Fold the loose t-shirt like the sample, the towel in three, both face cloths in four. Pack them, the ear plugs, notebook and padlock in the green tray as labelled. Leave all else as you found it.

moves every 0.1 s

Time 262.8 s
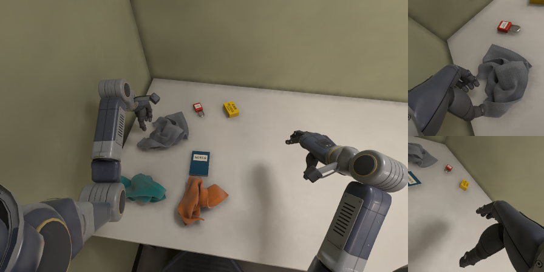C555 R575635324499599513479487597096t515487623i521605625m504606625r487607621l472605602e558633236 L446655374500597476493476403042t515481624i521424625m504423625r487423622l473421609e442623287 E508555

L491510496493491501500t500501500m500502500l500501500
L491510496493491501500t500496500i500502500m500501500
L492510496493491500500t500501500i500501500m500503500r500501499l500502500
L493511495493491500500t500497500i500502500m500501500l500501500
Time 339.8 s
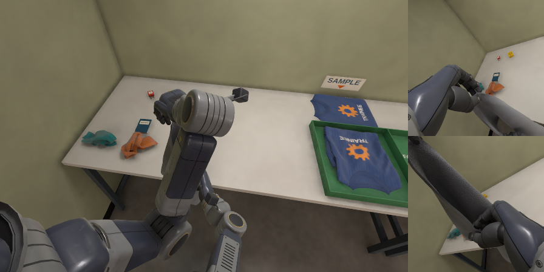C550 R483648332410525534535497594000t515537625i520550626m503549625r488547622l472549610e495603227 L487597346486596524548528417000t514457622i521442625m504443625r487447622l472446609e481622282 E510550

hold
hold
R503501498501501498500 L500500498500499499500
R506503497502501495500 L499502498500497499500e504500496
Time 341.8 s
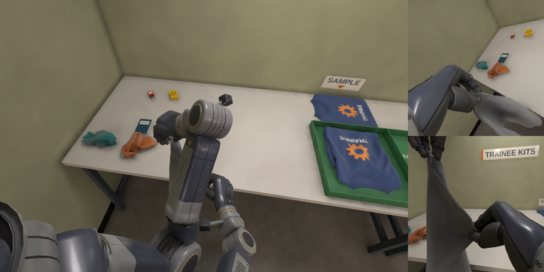C550 R504659332446559559532450580000t515537625i520551626m503549626r488547622l472549610e496603223 L482617346488599511574516435000t514457622i521442625m504443625r487447622l473447609e487624270 E510550

R510501499505503490500 L498514499499495499500
R510500500504502490500 L497514500499494498500
R510499501501501490500 L497514500499493498500
R511498501498501490500e496495504 L497515499499493498500
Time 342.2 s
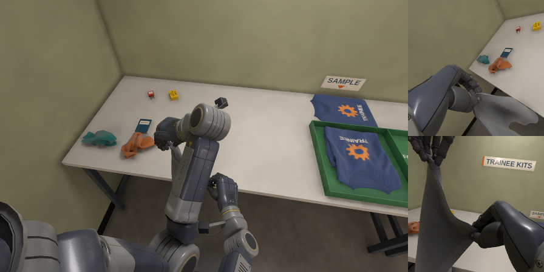C550 R509660332457565563526442578000t515538625i520551626m503549626r488547622l472549610e496603223 L481624346490599508580513442000t514457622i521442625m504443625r487447622l473447609e486625269 E510550

R511498501496500490500e495494505 L497516499499493498500
R511498502495499490500e497497504 L497517500499493498500
R510498503495499490500 L497518501499493498500
R510498503495500490500 L497518501499493498500
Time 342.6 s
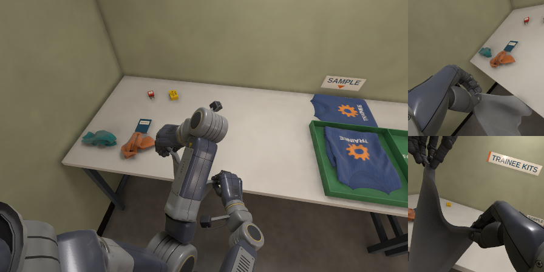C550 R514660334467575557516445582000t516538625i520551626m503549626r488547622l472549610e495601225 L479632347493600505586509451000t514457622i521442625m504443625r487447622l473447609e485625268 E510550

R511498503495500490500 L498519501499493498500
R511497504496499490500e500501503 L497521500499493498500
R510497505495499490500e502503502 L497521501499492498500
R511497505495500490500 L497521501499492497500
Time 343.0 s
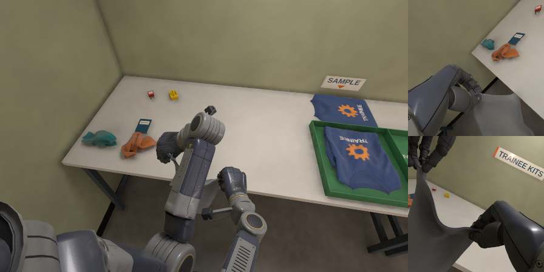C550 R519659336479584550508450586000t516538625i520551626m503549626r488547622l472549610e495601226 L478641348495600503592505461000t514456622i521442625m504443625r487447622l473447609e484626268 E510550

R511497505495500490500e497497509 L498522501499493497500
R510496505495500490500e498498508 L497523501499493498500
R510495506495500490500e498498509 L497523502499493498500
R510495506496499490500e497497510 L497522502500493498500
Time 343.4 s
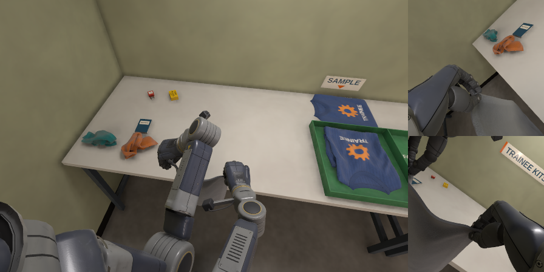C550 R524658338492590544500456590000t516538625i520551626m503549626r488547622l472549610e493600229 L477652349499600501596501471000t514456622i521442625m504443625r487447622l473447609e483626268 E510550

R508496504497499492500e498497509 L498519501500494498500
R506497502497500494500e498497507 L499513500499496499500
R503498500e499498504 L500506499
Re500500502
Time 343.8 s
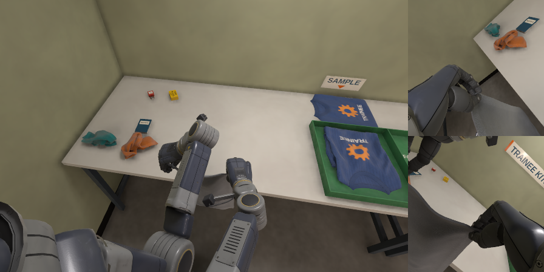C550 R526657339499592540497460591000t516538625i520551626m503549626r488547622l472549610e493599232 L476657349500600500597500476000t514456622i521443625m504443625r487447622l473447609e483626269 E510550

hold
hold
hold
hold
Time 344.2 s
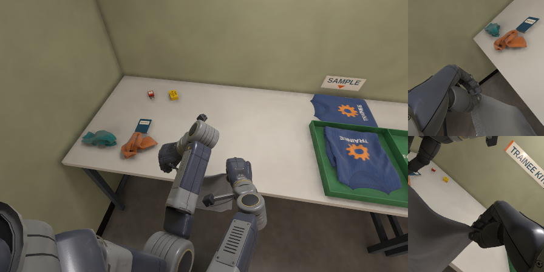C550 R526657339499591540497460591000t516538625i520551626m503549626r488547622l472549610e493599232 L476657349500600500597500476000t514456622i521443625m504443625r487447622l473447609e483626269 E510550

hold
hold
hold
hold
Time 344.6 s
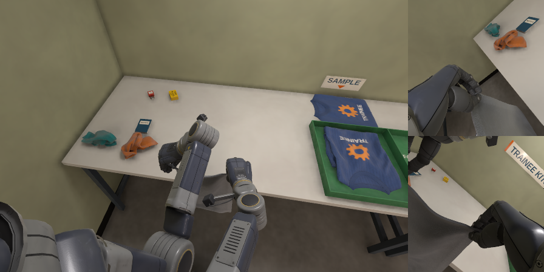C550 R526657339499591540497460591000t516538625i520551626m503549626r488547622l472549610e493599232 L476657349500600500597500476000t514456622i521443625m504443625r487447622l473447609e483626269 E510550

hold
hold
hold
hold
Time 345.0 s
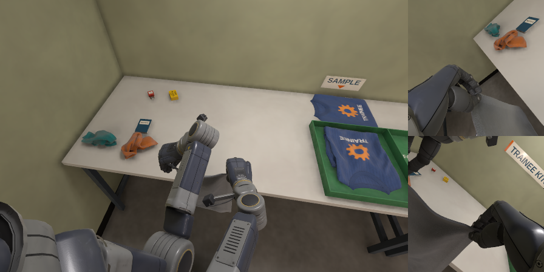C550 R526657339499591540497460591000t516538625i520551626m503549626r488547622l472549610e493599232 L476657349500600500597500476000t514456622i521443625m504443625r487447622l473447609e483626269 E510550

hold
hold
hold
hold
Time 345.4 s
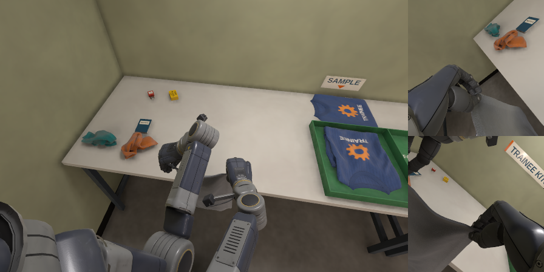C550 R526657339499591540497460591000t516538625i520551626m503549626r488547622l472549610e493599232 L476657349500600500597500476000t514456622i521443625m504443625r487447622l473447609e483626269 E510550

hold
hold
hold
hold
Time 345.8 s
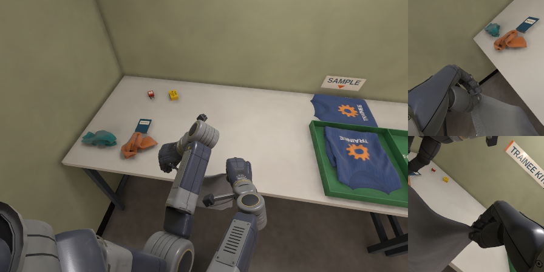C550 R526657339499591540497460591000t516538625i520551626m503549626r488547622l472549610e493599232 L476657349500600500597500476000t514456622i521443625m504443625r487447622l473447609e483626269 E510550

hold
hold
hold
hold
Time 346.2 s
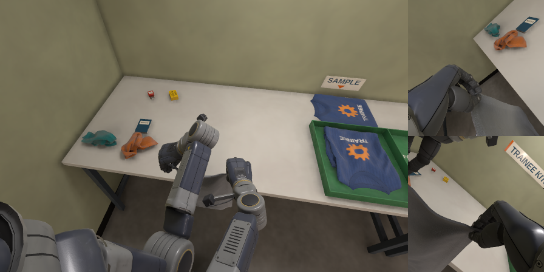C550 R526657339499591540497460591000t516538625i520551626m503549626r488547622l472549610e493599232 L476657349500600500597500476000t514456622i521443625m504443625r487447622l473447609e483626269 E510550

hold
hold
hold
hold
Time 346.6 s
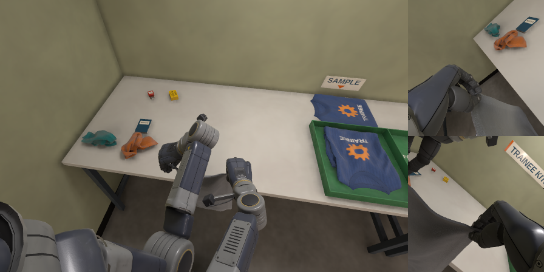C550 R526657339499591540497460591000t516538625i520551626m503549626r488547622l472549610e493599232 L476657349500600500597500476000t514456622i521443625m504443625r487447622l473447609e483626269 E510550

hold
hold
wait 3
Re506509495
Re514520487
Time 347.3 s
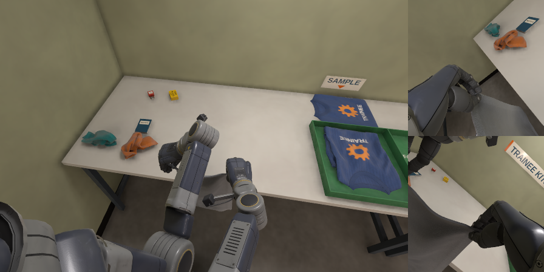C550 R526657339499592540497460591000t516538625i520551626m503549626r488547622l472549610e494600231 L476657349500600500597500476000t514456622i521443625m504443625r487447622l473447609e483626269 E510550

Re520525484
Re523525484
Re525524486
Re525523488
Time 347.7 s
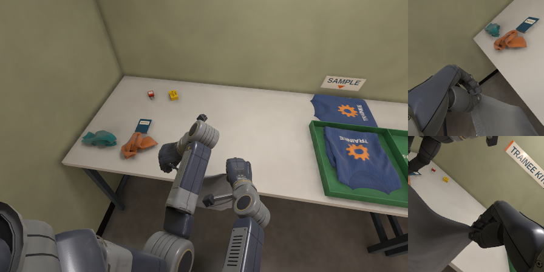C550 R526657339499591540497460591000t516538625i520551626m503549626r488547622l472549610e503611223 L476657349500600500597500476000t514456622i521443625m504443625r487447622l473447609e483626269 E510550

Re526522490
Re528521491
Re530520493
Re531519495
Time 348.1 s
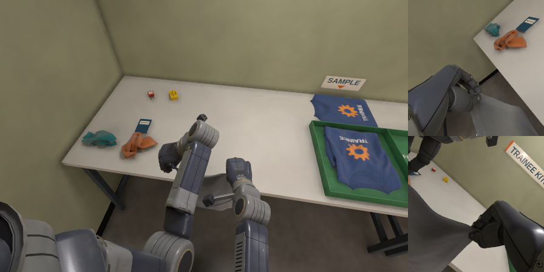C550 R526657339499591540497460591000t516538625i520551626m503549626r488547622l472549610e515620219 L476657349500600500597500476000t514456622i521443625m504443625r487447622l473447609e483626269 E510550

R501500499e532518496
Re534517498
Re536516500
Re537514502
